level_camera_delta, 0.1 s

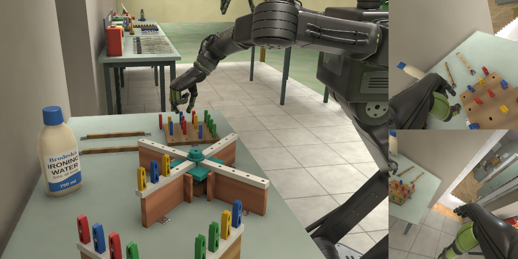R 175 82 1444, 1 100 0, -100 1 2, 96, tips 15 -12 123, 21 106 124, 4 106 125, -13 107 122, -28 104 102. L -36 351 1033, -1 100 0, 99 0 16, 10, tips 15 -29 124, 15 -65 125, 6 -43 74, -10 -40 66, -22 -39 60. Base. Camera 464, 0 38 93, 100 0 0

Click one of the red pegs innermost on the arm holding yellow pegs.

R500500500500500500500t500500500 L503519537501495500501t500501500i500500500m500501500r500500500l500500500 B500500500
